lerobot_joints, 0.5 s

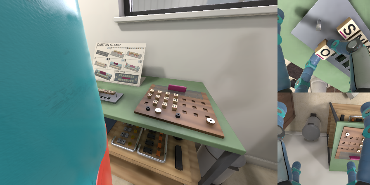R joints 99 38 -52 83 102 -116 -19, 450 -108 410, 0 0 -100, 0 100 0, 126, tips 0 -73 123, 72 0 123, 0 72 123, -72 0 123. L joints 48 123 -119 110 -64 21 13, 82 641 39, 1 -1 -100, 75 67 0, 18, tips 0 17 123, 75 0 122, 0 -15 123, -85 0 118. Torso joints 472. Base. Head 60 30. Camera 122 78 291, 43 75 -50, 87 -50 0
{"right_j1.pos": 98.9, "right_j2.pos": 37.9, "right_j3.pos": -51.7, "right_j4.pos": 83.1, "right_j5.pos": 101.6, "right_j6.pos": -115.5, "right_j7.pos": -19.0, "right_grip.pos": 100, "right_thumb_x.pos": 0.0, "right_thumb_y.pos": -72.6, "right_thumb_z.pos": 123.2, "right_index_x.pos": 72.4, "right_index_y.pos": 0.0, "right_index_z.pos": 123.3, "right_middle_x.pos": 0.0, "right_middle_y.pos": 72.4, "right_middle_z.pos": 123.3, "right_ring_x.pos": -72.4, "right_ring_y.pos": 0.0, "right_ring_z.pos": 123.3, "left_j1.pos": 47.6, "left_j2.pos": 122.7, "left_j3.pos": -119.1, "left_j4.pos": 110.1, "left_j5.pos": -64.1, "left_j6.pos": 21.4, "left_j7.pos": 12.7, "left_grip.pos": 14, "left_thumb_x.pos": 0.0, "left_thumb_y.pos": 16.6, "left_thumb_z.pos": 122.7, "left_index_x.pos": 75.3, "left_index_y.pos": 0.0, "left_index_z.pos": 121.5, "left_middle_x.pos": 0.0, "left_middle_y.pos": -14.9, "left_middle_z.pos": 123.3, "left_ring_x.pos": -85.0, "left_ring_y.pos": 0.0, "left_ring_z.pos": 117.5, "t1.pos": 472.4, "forward.pos": 0.0, "left.pos": 0.0, "turn_left.pos": 0.0, "pan.pos": 59.9, "tilt.pos": 30.0}

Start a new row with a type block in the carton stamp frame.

{"right_j1.pos": 98.9, "right_j2.pos": 37.9, "right_j3.pos": -51.7, "right_j4.pos": 83.1, "right_j5.pos": 101.6, "right_j6.pos": -115.5, "right_j7.pos": -19.0, "right_grip.pos": 100, "right_thumb_x.pos": 0.0, "right_thumb_y.pos": -72.5, "right_thumb_z.pos": 123.2, "right_index_x.pos": 72.3, "right_index_y.pos": 0.0, "right_index_z.pos": 123.3, "right_middle_x.pos": 0.0, "right_middle_y.pos": 72.3, "right_middle_z.pos": 123.3, "right_ring_x.pos": -72.3, "right_ring_y.pos": 0.0, "right_ring_z.pos": 123.3, "left_j1.pos": 47.1, "left_j2.pos": 120.6, "left_j3.pos": -120.2, "left_j4.pos": 109.2, "left_j5.pos": -63.6, "left_j6.pos": 19.3, "left_j7.pos": 12.7, "left_grip.pos": 3, "left_thumb_x.pos": 0.0, "left_thumb_y.pos": 0.3, "left_thumb_z.pos": 114.2, "left_index_x.pos": 74.9, "left_index_y.pos": 0.0, "left_index_z.pos": 121.7, "left_middle_x.pos": 0.0, "left_middle_y.pos": 10.1, "left_middle_z.pos": 107.8, "left_ring_x.pos": -85.5, "left_ring_y.pos": 0.0, "left_ring_z.pos": 117.4, "t1.pos": 472.4, "forward.pos": 0.0, "left.pos": 0.0, "turn_left.pos": 0.0, "pan.pos": 59.9, "tilt.pos": 30.0}
